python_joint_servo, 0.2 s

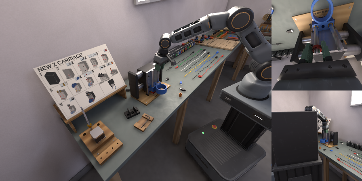R joints 42 35 79 -7 56 31, 465 -392 210, 7 -19 -98, 94 34 0, 28. Torso joints 480. Base. Camera 921 276 637, -29 -74 -61, -90 42 -8
arm.servo_j([0.737, 0.610, 1.383, -0.115, 0.974, 0.543])
arm.gripper.move(0.028)
torso.move(0.480)
base.move(0.000, 0.000, 0.000)

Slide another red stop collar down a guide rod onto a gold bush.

arm.servo_j([0.713, 0.553, 1.527, -0.245, 0.767, 0.663])
arm.gripper.move(0.026)
